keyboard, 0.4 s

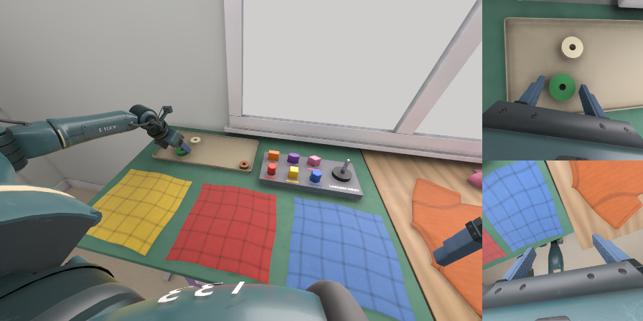R 357 284 83, 0 100 0, 91 0 -41, 110. L -243 438 581, 23 87 44, 88 0 -47, 67. Base. Head 24 41. Camera 1249, 0 66 75, 100 0 0

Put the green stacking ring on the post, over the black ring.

L> f9
